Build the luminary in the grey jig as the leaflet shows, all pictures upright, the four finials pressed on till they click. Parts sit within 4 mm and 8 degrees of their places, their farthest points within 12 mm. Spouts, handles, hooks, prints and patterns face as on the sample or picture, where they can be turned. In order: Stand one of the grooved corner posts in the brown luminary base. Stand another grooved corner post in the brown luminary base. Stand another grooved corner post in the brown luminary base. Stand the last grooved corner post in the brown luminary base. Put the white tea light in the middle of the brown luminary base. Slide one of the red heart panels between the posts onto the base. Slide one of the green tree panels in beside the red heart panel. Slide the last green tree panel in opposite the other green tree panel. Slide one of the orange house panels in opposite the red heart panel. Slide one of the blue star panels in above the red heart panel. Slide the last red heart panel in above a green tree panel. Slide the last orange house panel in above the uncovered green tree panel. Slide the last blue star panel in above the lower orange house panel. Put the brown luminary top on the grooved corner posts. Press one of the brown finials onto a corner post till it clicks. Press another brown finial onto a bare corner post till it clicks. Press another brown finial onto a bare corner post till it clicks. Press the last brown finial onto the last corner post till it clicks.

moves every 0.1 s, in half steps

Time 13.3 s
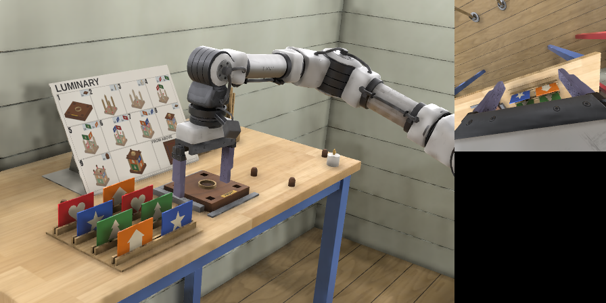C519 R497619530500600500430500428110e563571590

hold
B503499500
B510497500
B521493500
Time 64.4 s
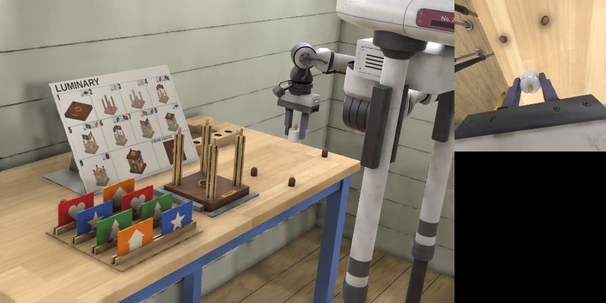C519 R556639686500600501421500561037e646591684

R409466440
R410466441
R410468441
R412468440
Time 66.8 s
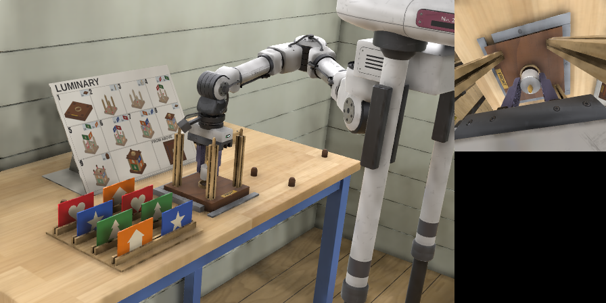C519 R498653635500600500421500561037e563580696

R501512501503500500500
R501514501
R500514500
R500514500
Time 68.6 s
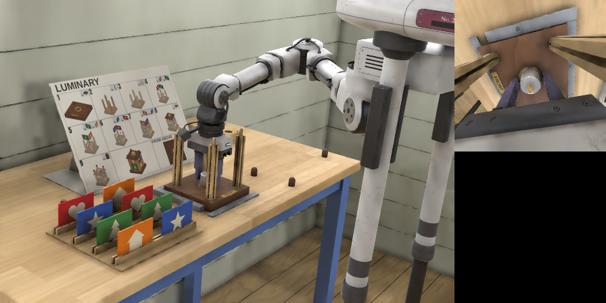C519 R498658636500600501420499561052e562583696

hold
hold
hold
R500484500
R500466500500500500478
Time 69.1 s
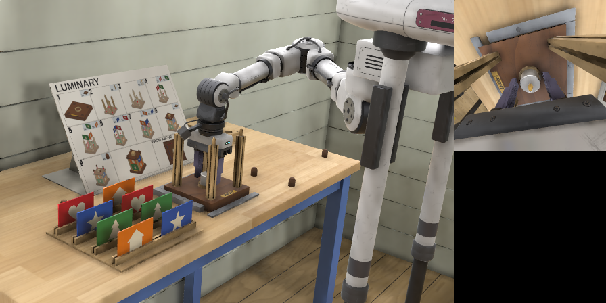C519 R498656636500600501421499561052e562582696

R500436500
R500412500
R500396500e517456496
R500392497e511460494
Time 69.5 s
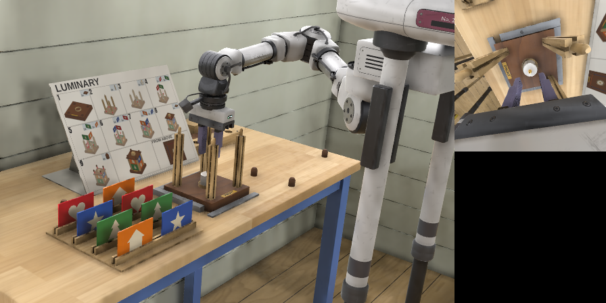C519 R498637636500600501421499561030e565574695

R494392492e501456487
R483400483e485456481
R465426461e456462471
R447456442499500499500e430472462
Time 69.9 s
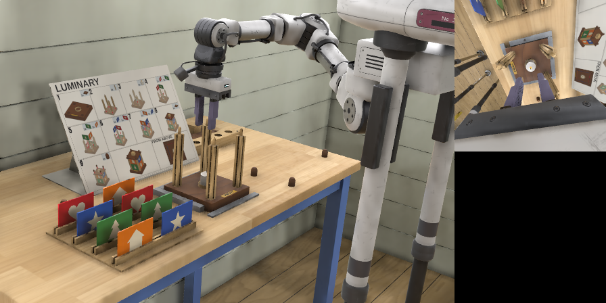C519 R493619630500600501421499561030e561565691

R434490427
R427512419
R426522418499500501500
R426524418
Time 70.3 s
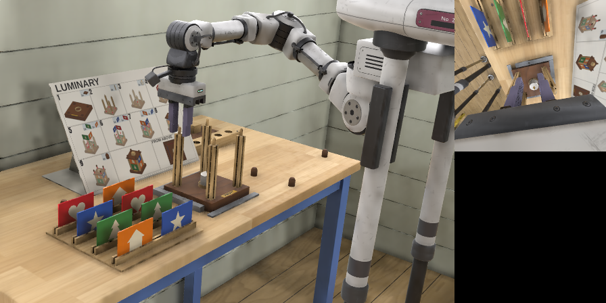C519 R478621613500600501421500561030e542564680

R426526418
R426528418
R429538423
R435552431
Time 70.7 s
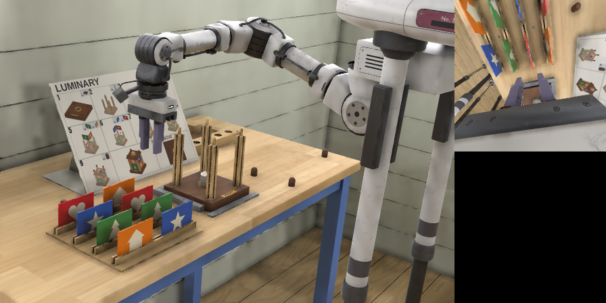C519 R465626599501600501421500561030e525567666

R450572448499500501500
R467584465
R482570484
R494546495
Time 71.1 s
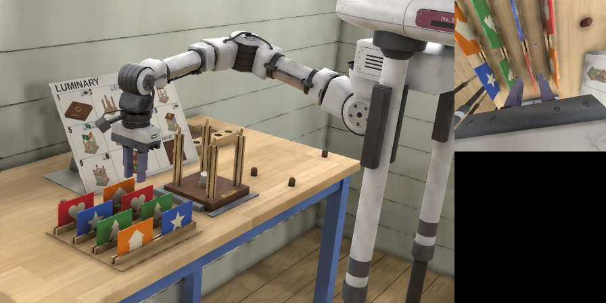C519 R457642590500600500421500561030e516575658

R499522499
R500508500
hold
hold
R500508500
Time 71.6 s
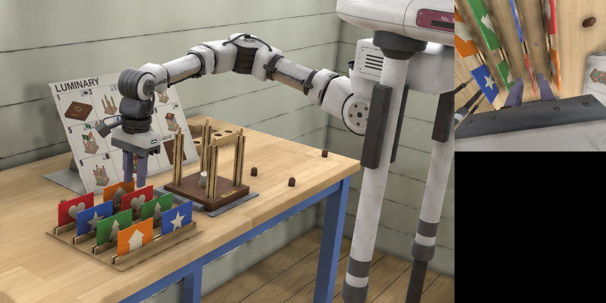C519 R457644590500600500421500561030e516577658

R501518501
R501530501
R501538501
R500534500
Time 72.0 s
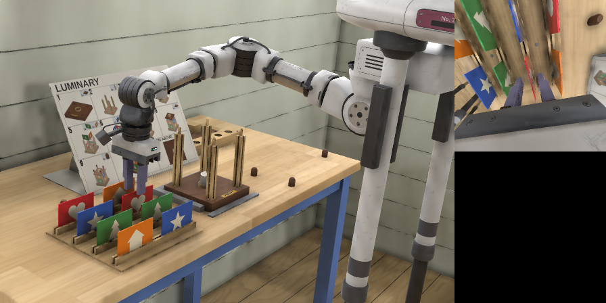C519 R457650590500600500421500561030e515579658

R500524500
R500512500
hold
hold
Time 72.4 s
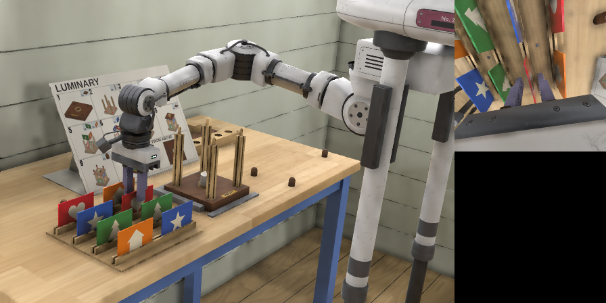C519 R457653590500600500420500561030e515581658

R500500500499500501470
hold
R500500500500500500500
hold
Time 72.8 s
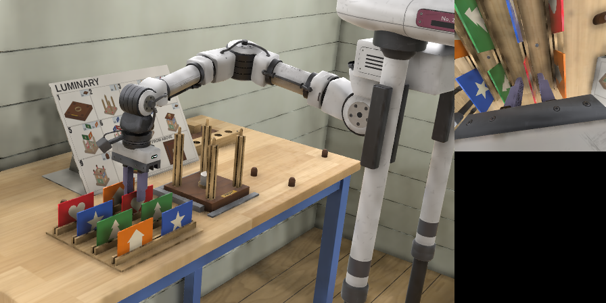C519 R457653590499600499420500561030e515581659

hold
hold
hold
hold
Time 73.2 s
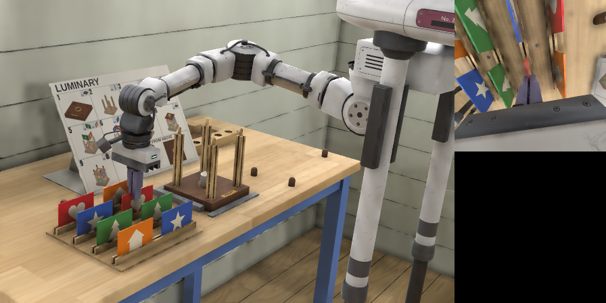C519 R457653590500600500420500561002e515581658

hold
hold
R500486500
R500470500
R500450500500492500500
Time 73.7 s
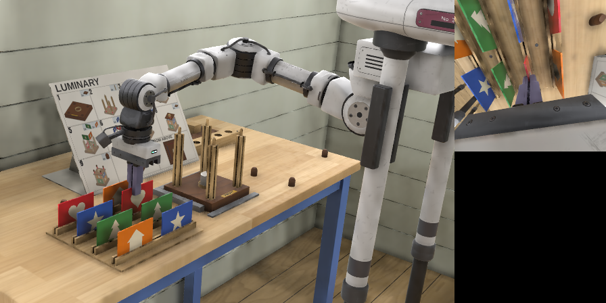C519 R457649590500600500420500560002e516580659

R500438500500484500500
R500432500500474500500
R504434501499466499500
R510436506497462500500
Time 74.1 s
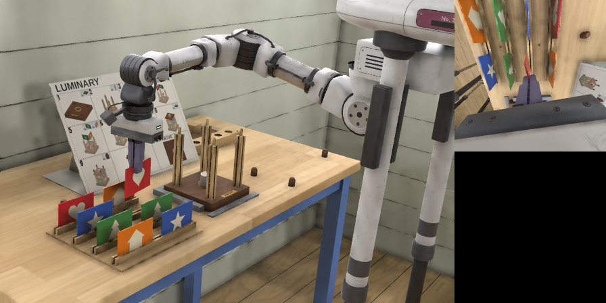C519 R457635590500600499409500542002e517574659

R518440513497462500500
R530448521499464499500
R540458525499464499500
R544466531499462499500
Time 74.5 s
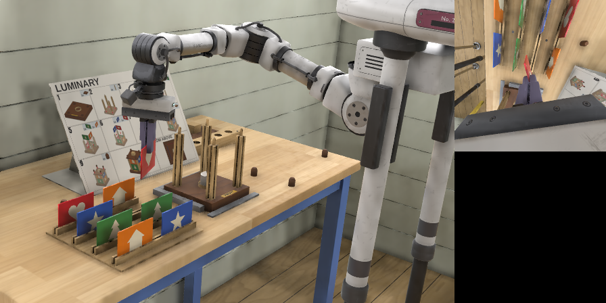C519 R463626594500600497402501520002e522570664

R546468533499462499500
R549468533499464499500
R549468533499464499500
R547470534499462499500
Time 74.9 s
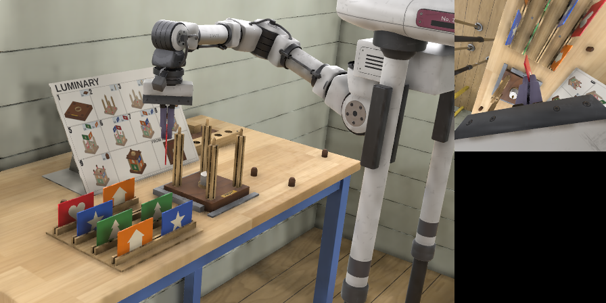C519 R474618602501600496401501489002e530569672

R546470533499462499500
R546470533499462499500
R546468533499464499500
R545468537499464499500
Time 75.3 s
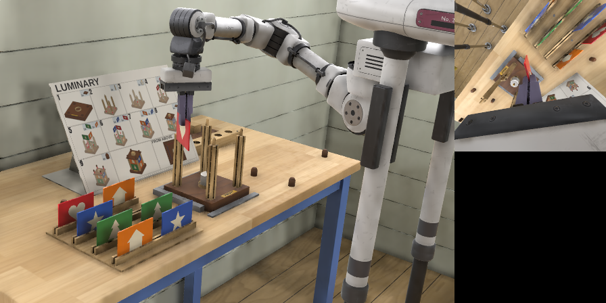C519 R484611609503600496407501462002e538569679

R542468540499462499500
R536470543499462499500
R530470548499464499500e542492524
R526472552499464499500e549482523
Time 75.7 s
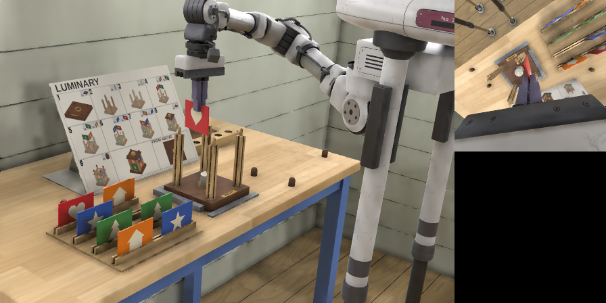C519 R491605619504600495421500439002e546570686

R522476554500462500500e545490521
R520498550499464499500e542498522
R515520543499470499500e542500522
R510532528500482500500e526508515
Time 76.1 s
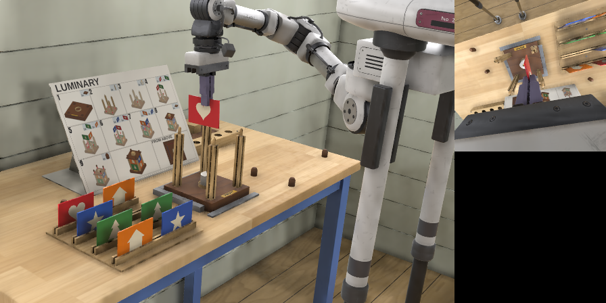C519 R495605629506600495438500422002e556568690

R503530511e510512509
R500520503500498500500
hold
hold
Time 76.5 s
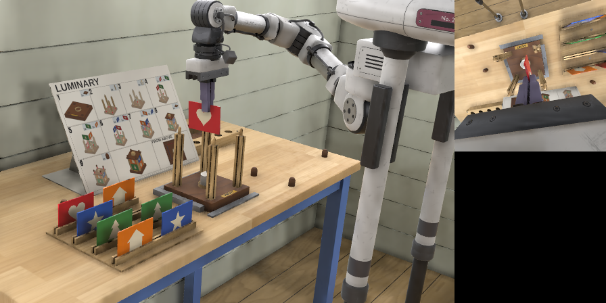C519 R495609629506600495439500421002e557570691

hold
R494500492
R486502482500502500500
R482502476501502499500
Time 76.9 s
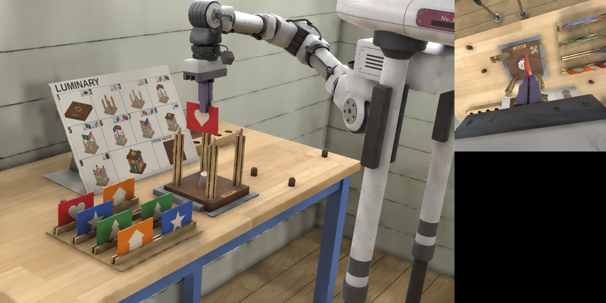C519 R494609627506600495439500421002e555570690

R483504474
R486504480
R492504488
R498506493
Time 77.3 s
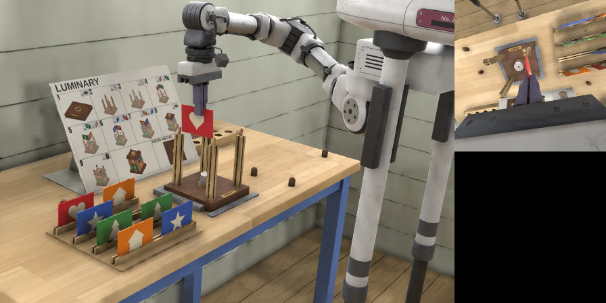C519 R491610623507600496438501421002e551569688

R500508497
R500510500
R500510500
R500510500
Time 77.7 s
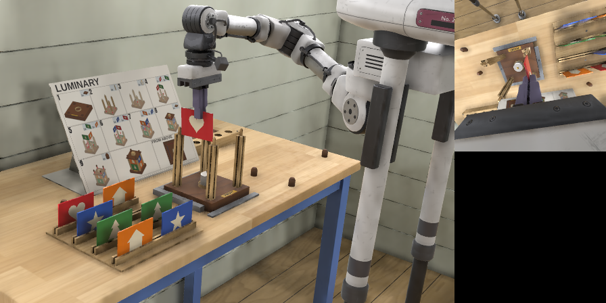C519 R491612623506600496438501421002e550570688

R500508500
hold
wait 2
R500500503
R499502504497500500500
